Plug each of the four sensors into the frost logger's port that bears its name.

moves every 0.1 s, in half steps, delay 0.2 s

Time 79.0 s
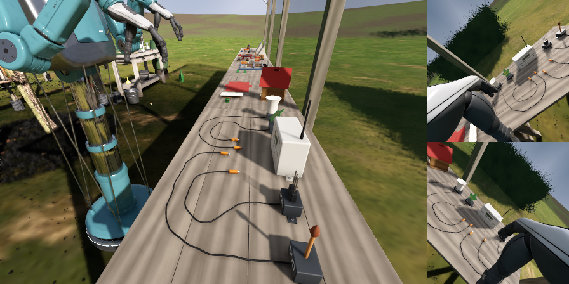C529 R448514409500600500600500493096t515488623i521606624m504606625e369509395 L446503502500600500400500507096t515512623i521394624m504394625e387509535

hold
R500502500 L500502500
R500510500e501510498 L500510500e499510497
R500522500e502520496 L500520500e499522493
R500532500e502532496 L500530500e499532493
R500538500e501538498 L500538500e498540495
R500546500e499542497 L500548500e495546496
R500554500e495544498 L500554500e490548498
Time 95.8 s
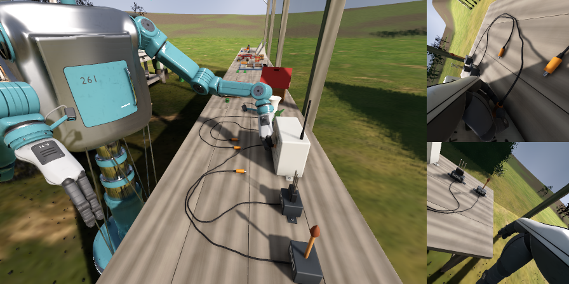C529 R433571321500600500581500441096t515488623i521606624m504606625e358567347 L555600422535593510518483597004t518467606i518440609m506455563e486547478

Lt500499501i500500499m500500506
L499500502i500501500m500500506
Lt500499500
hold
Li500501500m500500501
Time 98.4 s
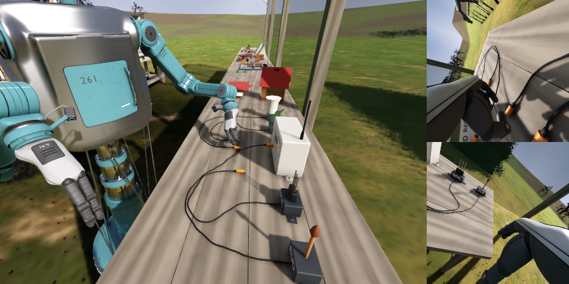C529 R433571321500600500581500441096t515488623i521606624m504606625e358567347 L523602433540591492522500598013t518473606i518433608m506457574e461557509

L500520500
L500512500i501505500
L500506500t500498500i501505500
L500502500i501505500
L500502500t500498500i500505500
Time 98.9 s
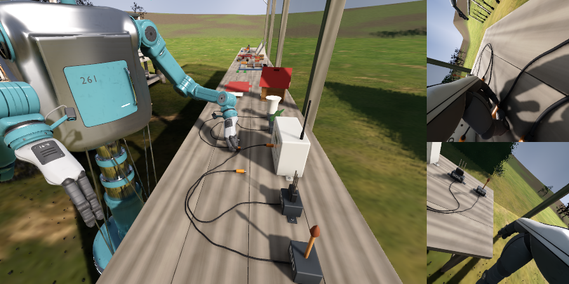C529 R433571321500600500581500441096t515488623i521606624m504606625e358567347 L523609433539592492521500598006t518469606i518438608m506457574e460558507

Lt500500499i500501499
Lt501496498i501504498m500500498
Lt501492496i501507496m500500497
Lt501491496i501509495m500500497
Lt501490496i502510495m500500497
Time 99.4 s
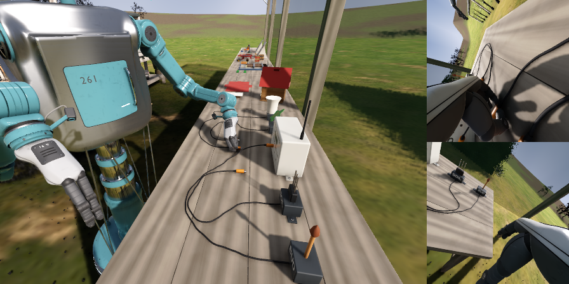C529 R433571321500600500581500441096t515488623i521606624m504606625e358567347 L523610433539592492521500598003t518467606i519442607m506457573e460558507

L500498500t500494498i501507497m500500497
L500488500t500497499i501505498m500500497
L503474499m500500497
L506460492503500499500m500500497
L510450482507498499500m500500497e524496486
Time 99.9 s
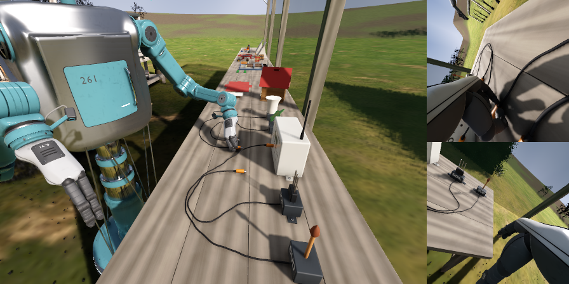C529 R433571321500600500581500441096t515488623i521606624m504606625e358567347 L523609433539592492521500598002t518466606i518442608m507457568e460558508

L521442468513498499500e539494465
L534442454517498501500m500499498
L548458440519498502500
L557480431520498500500
L559504434518498499500t500496498i501506497m500499499
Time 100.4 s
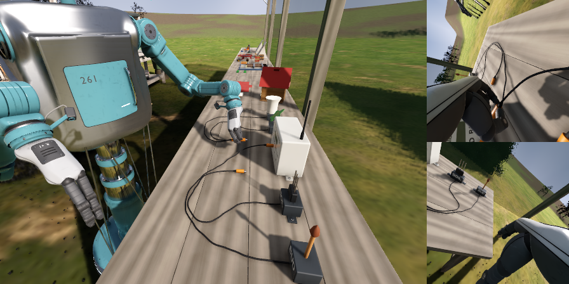C529 R433571321500600500581500441096t515488623i521606624m504606625e358567347 L528595426540592500520491598002t518466606i519442608m507456564e469556501

L558524447513498499500t500495498i501507497
L550530465507498499500t500494497i501508496
L542528479t501493496i502509495
L535522489500500500500t501492496i502510494
L527512494t501491495
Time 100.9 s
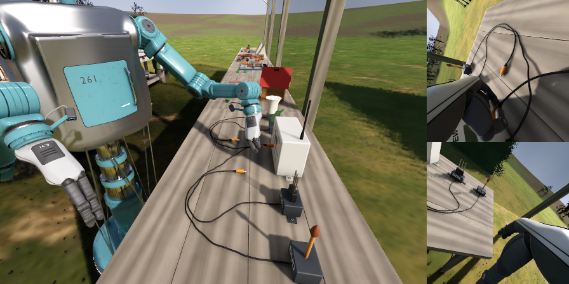C529 R433571321500600500581500441096t515488623i521606624m504606625e358567347 L543597412539591514518478596003t518466606i518442608m507455563e482551478

L515504496t501492496i502509494
Lt500496498i501506496m500500499
Lt500497499i501505497
hold
hold
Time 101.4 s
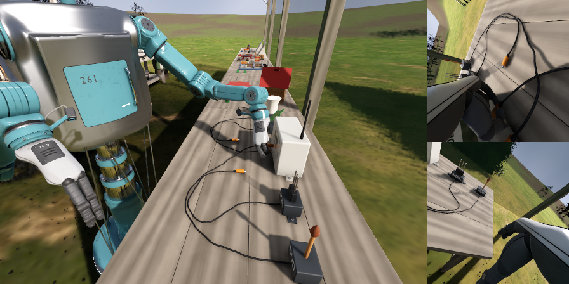C529 R433571321500600500581500441096t515488623i521606624m504606625e358567347 L548600410539591514518478596002t518466606i519443608m507455563e484549472

L501502503501500503500
L504502502499498506500
L504502500
L504500500
L507500499502500501500
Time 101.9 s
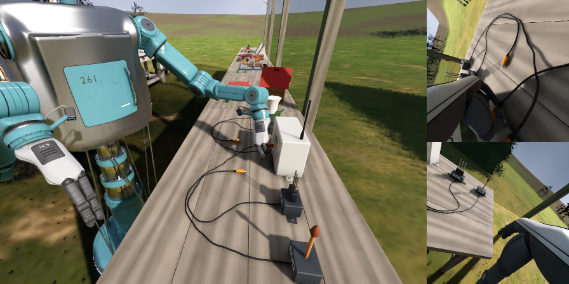C529 R433571321500600500581500441096t515488623i521606624m504606625e358567347 L549600410537592514518478596003t518466606i518442608m507455562e484548472

L509500500
L509500500
L509500500
L509498500
Lt500496498i501506496m500500501
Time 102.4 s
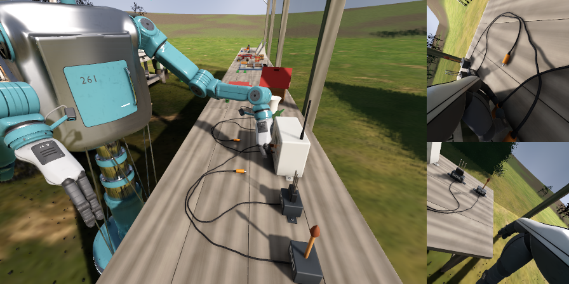C529 R433571321500600500581500441096t515488623i521606624m504606625e358567347 L550601410536592515518478596003t518466606i518442608m507455562e486547470

Lt500495498i501507496
Lt500494497i502508495
Lt500492497i502509495
Lt500491496i502510494
hold
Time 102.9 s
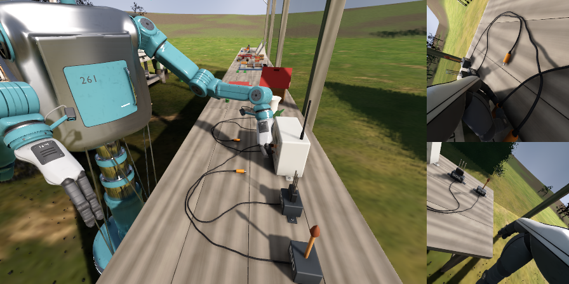C529 R433571321500600500581500441096t515488623i521606624m504606625e358567347 L551600410536592515518478596003t518466606i518442608m507455563e486546469

Li502511494
Lt501488494i503513492
L504498500t502480489i504520486
L506496501t503476485i505523482
L510496502i506523481
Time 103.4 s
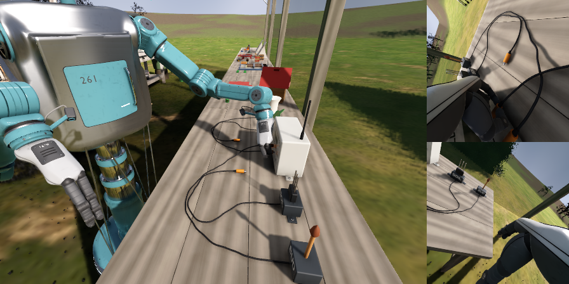C529 R433571321500600500581500441096t515488623i521606624m504606625e358567347 L551600410536592515518478596002t518466606i519443608m507455563e486546469

L514496504t503475484i506525481
L514496502i506525480
L517494501
L519496502
L521496503
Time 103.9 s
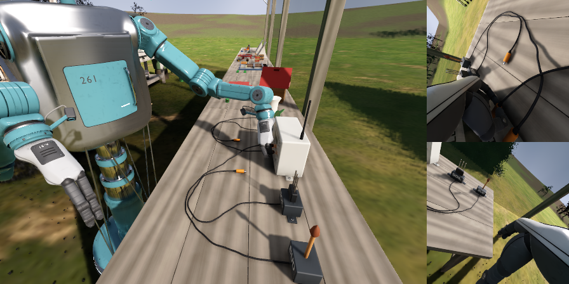C529 R433571321500600500581500441096t515488623i521606624m504606625e358567347 L552600410536592515518477596001t518465606i519442608m507455563e486546468

L523494503
L523494503
L523494503
hold
L514494502
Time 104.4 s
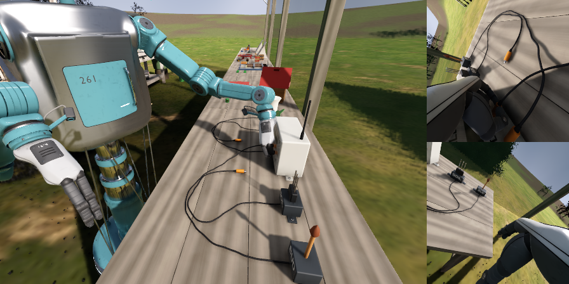C529 R433571321500600500581500441096t515488623i521606624m504606625e358567347 L553601410535592515519477596000t519464605i519442608m507455563e487544467

L508494501
L502496501
L496496500
hold
hold
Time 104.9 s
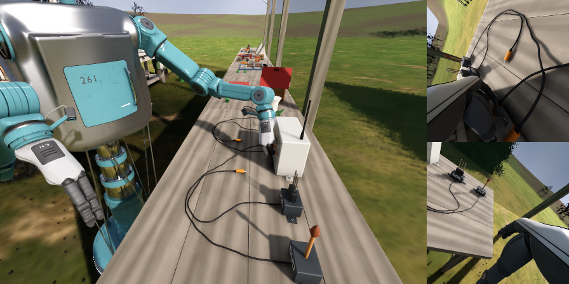C529 R433571321500600500581500441096t515488623i521606624m504606625e358567347 L553600410536592515518477596000t519464605i519442608m507455563e487545468

hold
L500496500t501487493i503514492
L503496499t500500499i500501500
Lt500501500i500499500
Lt500501500i500499500
Lt500502500i500499499
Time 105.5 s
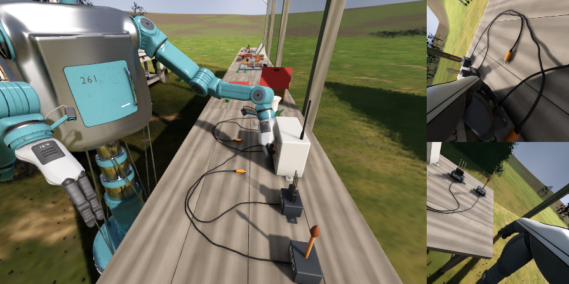C529 R433571321500600500581500441096t515488623i521606624m504606625e358567347 L552600410536592515518478596002t518465606i518442609m507455563e487545468

Lt500503501i500498499
Lt499506501i499495499m500501504
Lt499504500i499495499m500500506
L500498500t499501500i500497500m500500506
L496482500m500500506
